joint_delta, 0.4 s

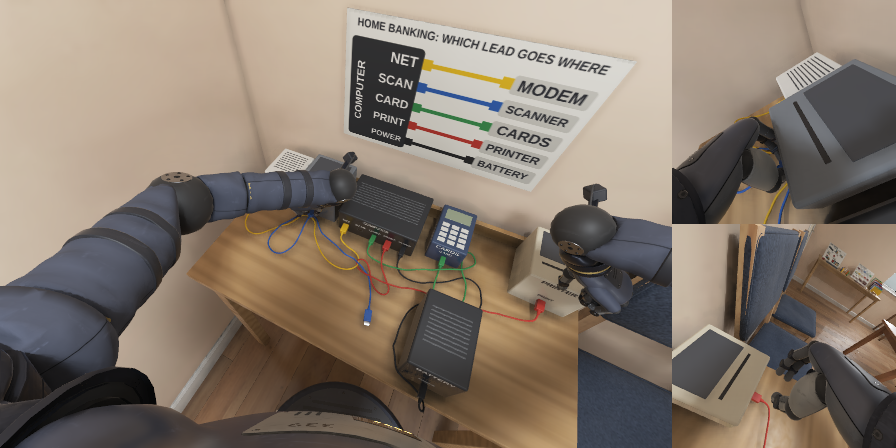R joints 79 67 -105 116 -123 104 -13, 409 -419 154, 15 -6 -99, -37 -93 0, 24, tips 15 27 124, 24 67 126, 6 66 125, -10 40 66, -21 39 60. L joints 65 15 -96 65 -141 89 -42, 615 156 41, 15 -4 -99, -27 -96 -1, 11, tips 12 -33 124, 23 -58 125, 5 -59 125, -10 -43 56, -22 -42 51. Torso joints 744. Base. Head 9 54. Camera 118 12 686, 58 9 -81, 15 -99 0

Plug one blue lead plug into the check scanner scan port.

R500499500498500500499499t500500500i500500500m500500500r500500500l500500500 L500506499510497494502508t500505500i501496500m499495500r500500500l500500500 B500500499 E500500
